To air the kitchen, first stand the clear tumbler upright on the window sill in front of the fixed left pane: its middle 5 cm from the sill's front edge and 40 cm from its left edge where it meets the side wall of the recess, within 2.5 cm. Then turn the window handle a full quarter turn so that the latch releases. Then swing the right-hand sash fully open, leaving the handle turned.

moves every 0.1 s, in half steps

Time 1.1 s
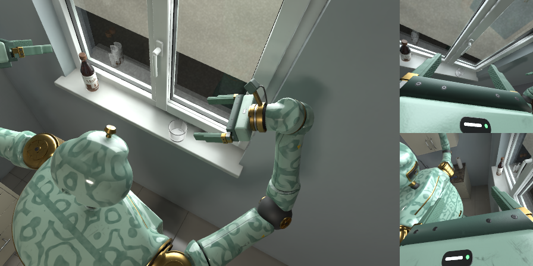C558 R519640348415546525529502596110e573677300 L404641401566536566575461446110e337686357

hold
L505506502500502500500
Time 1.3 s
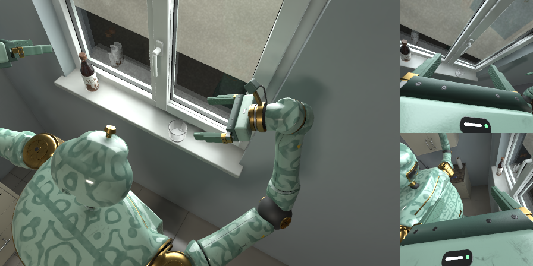C558 R519640348415546525529502596110e573677300 L404641401566536566575461446110e337686357

L513514506497506501500
L525530512493512501500
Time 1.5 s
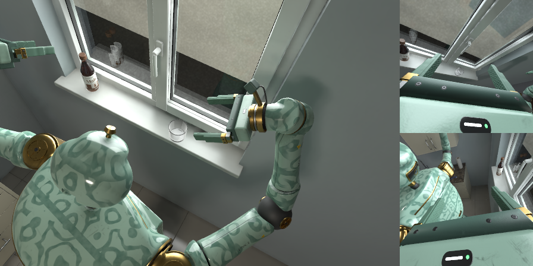C558 R519640348415546525529502596110e574677300 L406643401568538563573460445110e337687357

L542548519490518502500
L554564527488526501500
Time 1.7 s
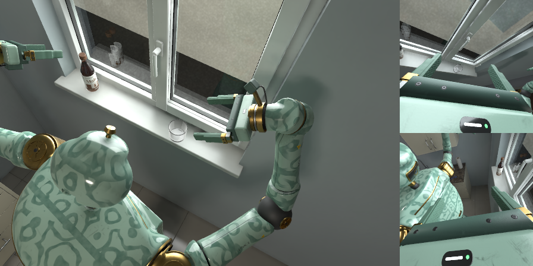C558 R519640348415546525529502596110e573677300 L411649404572540556569459441110e337689358

L565578532487530500500
L567582531486530498500
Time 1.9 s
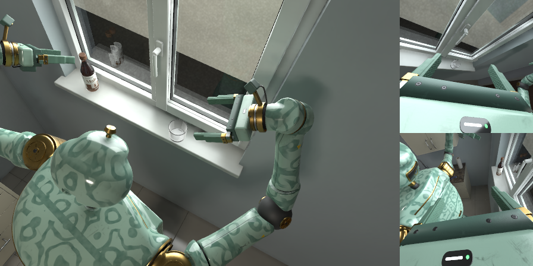C558 R519640348415546525529502596110e574677300 L418658407578543545562455435110e338691359

L569586532486530496500
L567584531489530495500
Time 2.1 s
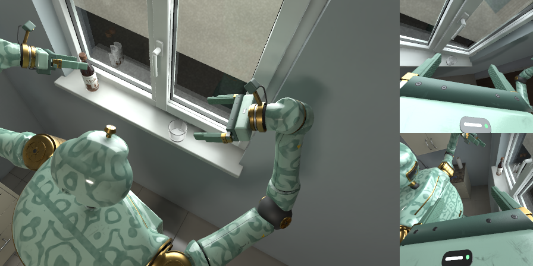C558 R519640348415546525529502596110e574677300 L426667410583544534553451431110e338693359

L565584530489530495500e509510524
L566586528490528493500
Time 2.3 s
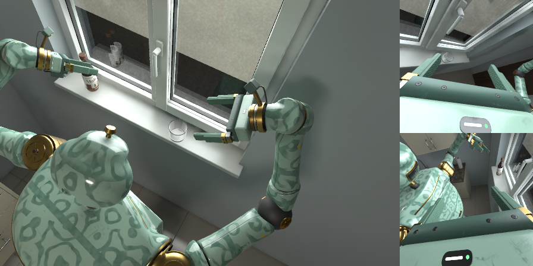C558 R519640348415546525529502596110e574677300 L431674413587543525546448428110e339694362

L566586528492526494500
L565588527493524492500
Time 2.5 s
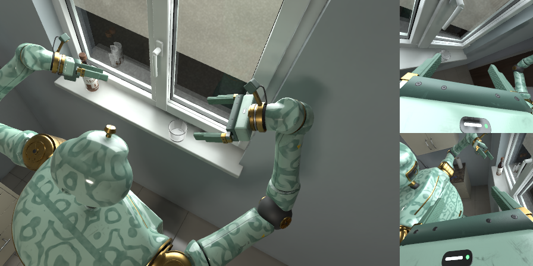C558 R519640348415546525529502596110e574677300 L440685416590541512535444425110e341694365

L565588525493522492500
L566588524493520492500
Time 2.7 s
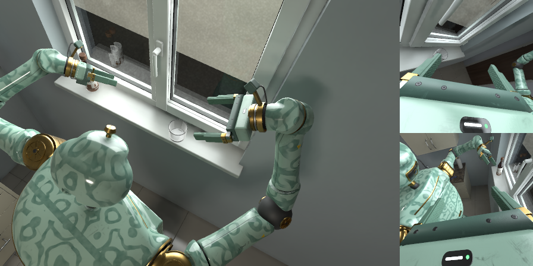C558 R519640348415546525529502596110e574677300 L447694419592538503527440425110e342692370

L567588522494518495500
L566588519495514496500
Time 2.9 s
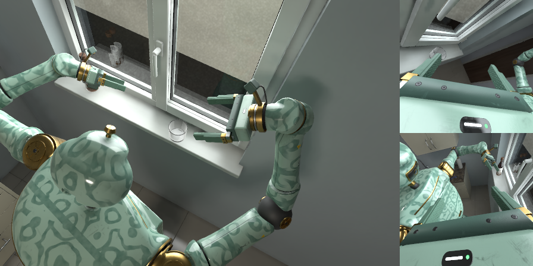C558 R519640348415546525529502596110e574677300 L454703421593536495520438425110e345691376

L569590518496512498500
L569590514498510499500
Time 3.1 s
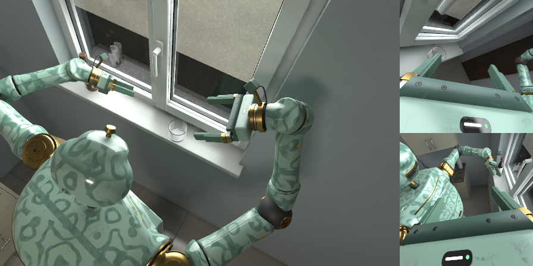C558 R519640348415546525529502596110e574677300 L461712422593535491516436425110e350688383

L569592512499506502500
L568592509501500507500
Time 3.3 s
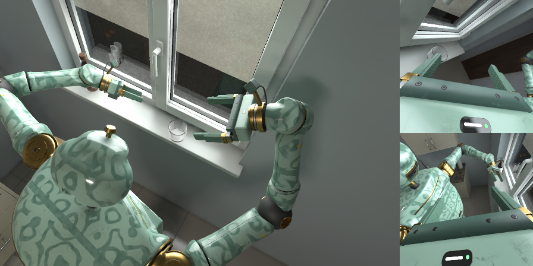C558 R519640348415546525529502596110e574677300 L469722424593536488515436425110e356685391

L570590506504496511500
L571588499506490511500
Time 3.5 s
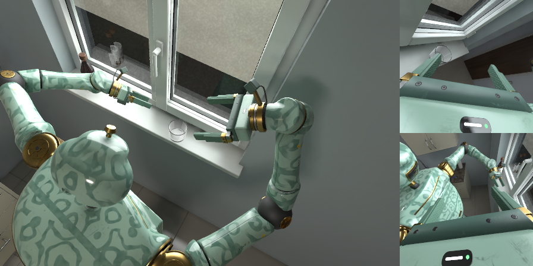C558 R519640348415546525529502596110e574677300 L476731424592539490519437424110e363683398

L568588496509484513500
L561584491512480517500
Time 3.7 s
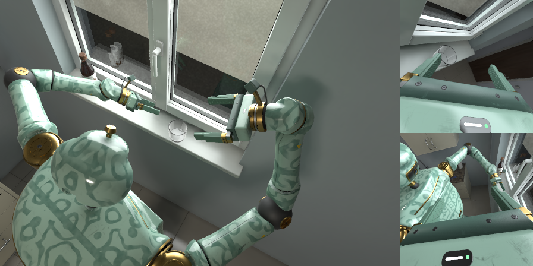C558 R519640348415546525529502596110e574677300 L483741423590544498527441424110e370684403

R499498497 L554576487514476517500
L543564487517472516500
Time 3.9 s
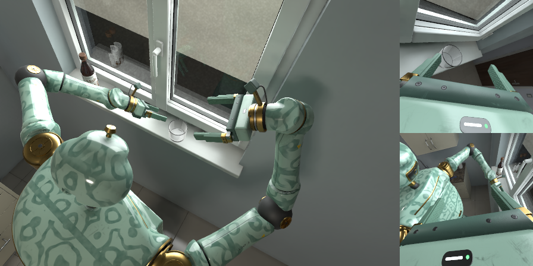C558 R519640348415546525529502596110e574677300 L489748422587549508537447424110e377685407

L535554485519470517500
L526544486519472520500e572500526
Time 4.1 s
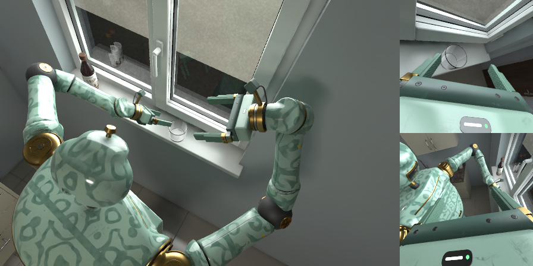C558 R519640348415546525529502596110e574677300 L492754421582553520548455425110e385684410

L517538486516472523500e562512519
L512536483515472525500e559522516
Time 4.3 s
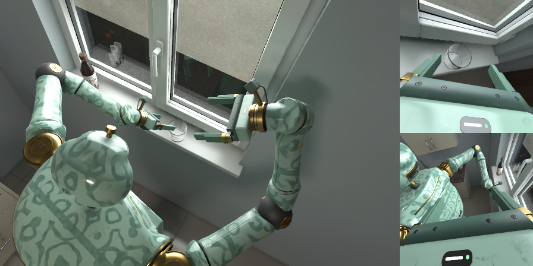C558 R519639348415546525529502596110e573677300 L494758419575559532559463428110e392685412

L507530484517474525500e560530512
L506526483516476527500e566528510
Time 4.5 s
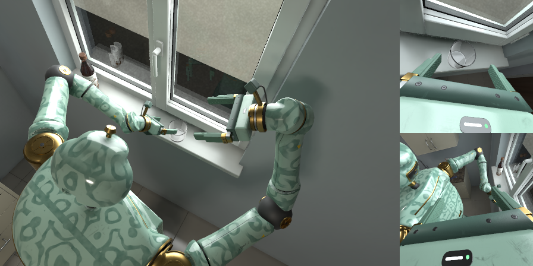C558 R519640348415546525529502596110e574677300 L495761418568562539567471431110e398688413

L506522483514476526500
L506522487513476526500
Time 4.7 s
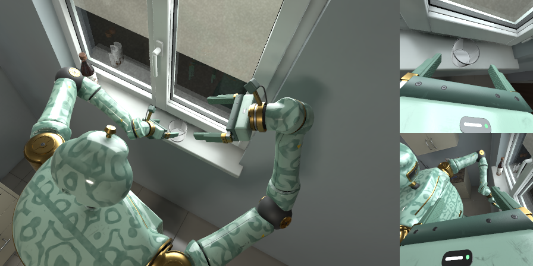C558 R519639348415546525529502596110e573677300 L495764416555567550576484437110e405690414

L506524492513478526500
L510524498511482520500
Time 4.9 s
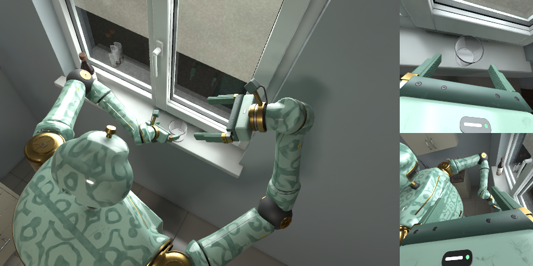C558 R519640348415546525529502596110e573677300 L496767415545569557582493443110e414692415

L511526505509488515500
L510524511504492511500
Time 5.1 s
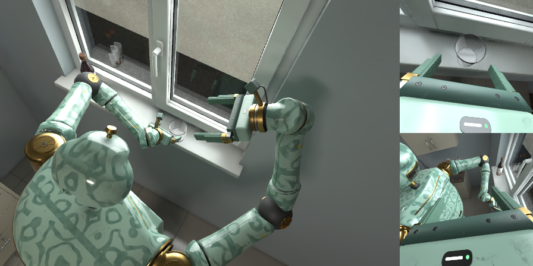C558 R519640348415546525529502596110e573677300 L497769416541569560584498446110e420694414

L507518514
L504512511
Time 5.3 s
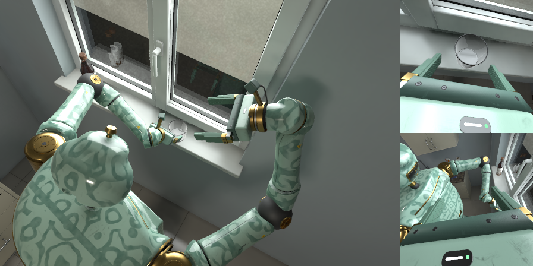C558 R519640348415546525529502596110e573677300 L498772417538570561585500447110e422695414

hold
hold
hold
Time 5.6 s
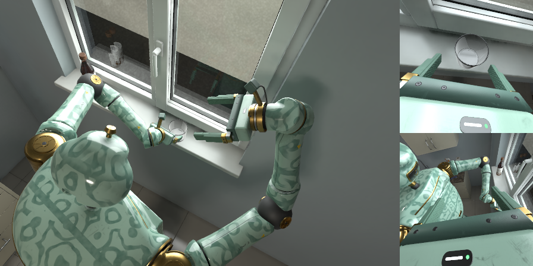C558 R519640348415546525529502596110e573677300 L498772418538570560585500447110e423696413

hold
L505504502
L514512508
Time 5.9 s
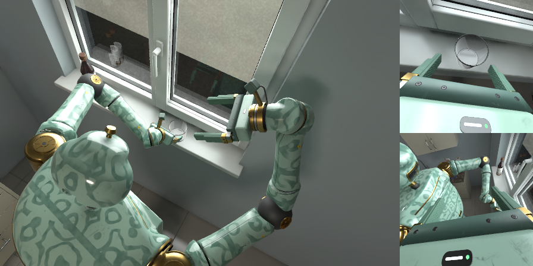C558 R519640348415546525529502596110e573677300 L499772418538570561585500447110e423696413

L522524519
L527534528
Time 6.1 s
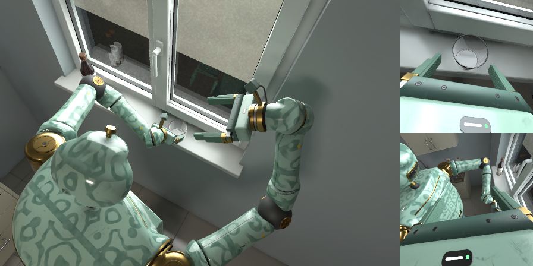C558 R519640348415546525529502596110e573677300 L501775420538570560585500447110e425697413

L529542533
L528544535
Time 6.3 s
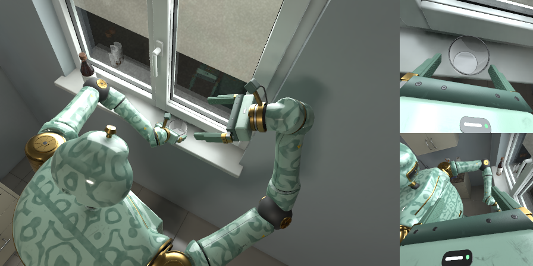C558 R519640348415546525529502596110e573677300 L504779423538570561585500447110e428699412

L522536530
L513528524
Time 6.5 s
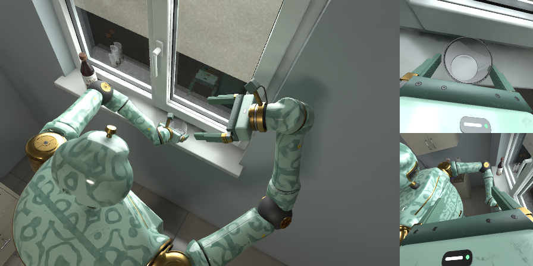C558 R519640348415546525529502596110e573677300 L507783427538570560585500447110e430702411

L507516514
L503508508
